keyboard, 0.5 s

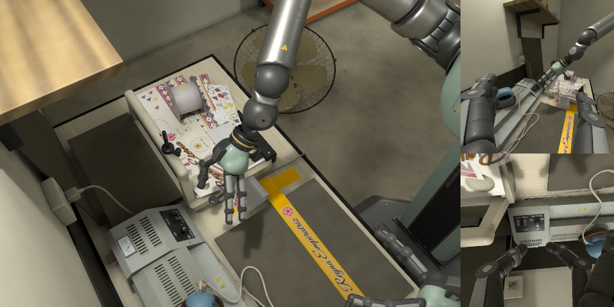R -72 867 481, -52 76 -39, 58 -3 -82, 30, tips 0 -26 144, 23 103 129, 0 22 146, -23 103 129. L 225 711 237, -86 7 50, 51 9 86, 126, tips 0 76 145, 23 -74 147, 0 -74 147, -23 -74 147. Camera 1052, -2 83 56, 100 2 0

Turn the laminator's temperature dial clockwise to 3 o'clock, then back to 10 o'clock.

R> a22 f34 s23 k10 e24 l12
